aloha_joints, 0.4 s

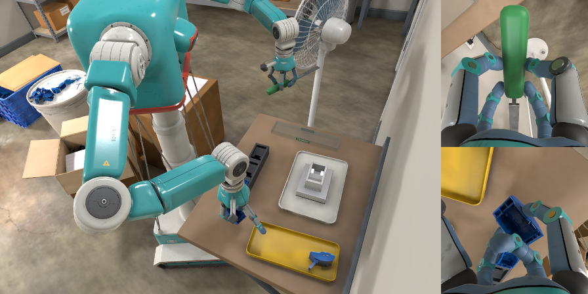R joints -8 71 -23 125 -125 79 86, 246 -424 75, 0 -3 -100, -68 73 -2, 71, tips 0 -102 103, 23 0 125, 0 -17 79, -22 0 125. L joints 62 28 -68 87 -113 86 -127, 449 93 124, 1 0 -100, -96 26 -1, 33, tips 0 23 122, 24 0 122, 0 -24 122, -23 0 122. Torso joints 612. Base. Camera 277 -872 813, -7 69 -72, 99 0 -10
[1.075, 0.486, -1.195, 1.521, -1.977, 1.507, -2.216, 0.26, 0.000, 0.023, 0.122, 0.024, 0.000, 0.122, 0.000, -0.024, 0.122, -0.023, 0.000, 0.122, -0.147, 1.239, -0.394, 2.186, -2.181, 1.371, 1.504, 0.56, 0.000, -0.102, 0.103, 0.023, 0.000, 0.125, 0.000, -0.017, 0.079, -0.022, 0.000, 0.125, 0.612, 0.000, 0.000, 0.000]

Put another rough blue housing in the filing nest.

[1.073, 0.485, -1.197, 1.519, -1.979, 1.504, -2.217, 0.14, 0.001, 0.000, 0.110, -0.014, -0.003, 0.094, 0.005, 0.013, 0.097, 0.011, -0.003, 0.098, 0.325, 0.987, -0.582, 2.035, -2.210, 1.796, 1.999, 0.56, 0.000, -0.101, 0.103, 0.011, 0.000, 0.121, 0.000, -0.017, 0.080, -0.011, 0.000, 0.121, 0.614, 0.000, 0.000, 0.000]
